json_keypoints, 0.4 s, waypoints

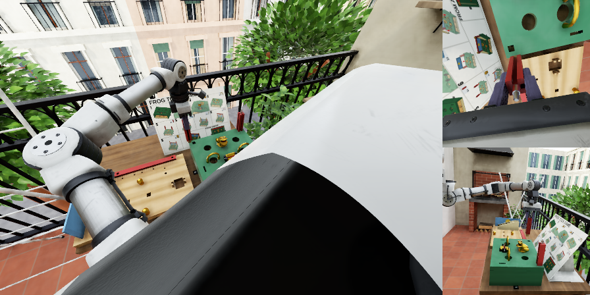R 707 -302 235, 0 0 -100, -93 36 0, 26. Base. Camera 228 -56 638, 49 -47 -73, -69 -72 0
{"arm": {"points": [707.3, -302.7, 355.2, 728.7, -310.6, 235.1, 686.2, -293.9, 235.2]}, "base": [0.0, 0.0, 0.000]}

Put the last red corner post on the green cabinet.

{"arm": {"points": [708.1, -329.0, 344.4, 718.2, -332.7, 224.4, 699.4, -325.4, 224.3]}, "base": [0.1, 0.0, 0.000]}
